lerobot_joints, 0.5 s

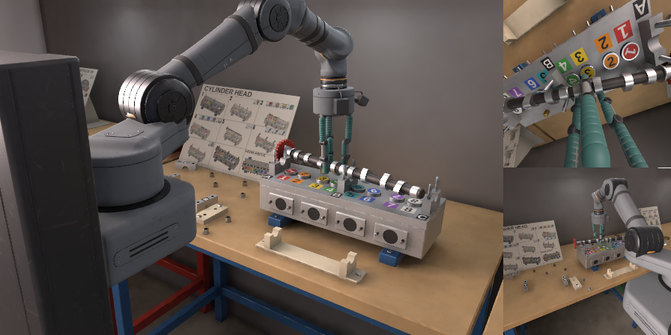R joints -24 37 54 61 -27 77 134, 666 -62 973, -3 -8 -100, -25 97 -7, 39. Torso joints 821. Base. Camera -318 -538 1359, 75 56 -34, 60 -80 0
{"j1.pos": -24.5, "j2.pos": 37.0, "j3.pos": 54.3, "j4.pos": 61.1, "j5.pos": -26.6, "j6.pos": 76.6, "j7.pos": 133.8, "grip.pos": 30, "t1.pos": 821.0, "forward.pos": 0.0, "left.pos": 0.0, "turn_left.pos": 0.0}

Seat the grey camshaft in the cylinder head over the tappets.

{"j1.pos": -20.7, "j2.pos": 34.4, "j3.pos": 48.9, "j4.pos": 59.5, "j5.pos": -25.7, "j6.pos": 84.9, "j7.pos": 128.1, "grip.pos": 15, "t1.pos": 821.9, "forward.pos": 0.0, "left.pos": 0.2, "turn_left.pos": 0.0}
